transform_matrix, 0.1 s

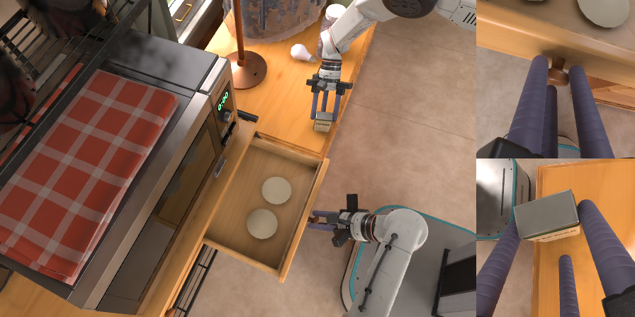R 552 -260 53, -17 64 -75, 74 58 33, 66. L 455 123 118, 72 0 -69, 35 -87 36, 28. Camera 481 425 1047, 25 -38 -89, -91 -42 -7
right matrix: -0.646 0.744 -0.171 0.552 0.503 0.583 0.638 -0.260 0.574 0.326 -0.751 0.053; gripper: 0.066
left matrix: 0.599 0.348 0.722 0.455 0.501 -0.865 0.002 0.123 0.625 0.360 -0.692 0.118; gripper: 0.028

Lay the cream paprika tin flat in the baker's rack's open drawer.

right matrix: -0.647 0.743 -0.171 0.552 0.503 0.584 0.637 -0.260 0.574 0.326 -0.751 0.069; gripper: 0.062
left matrix: 0.603 0.348 0.718 0.450 0.498 -0.867 0.002 0.124 0.623 0.357 -0.696 0.116; gripper: 0.016
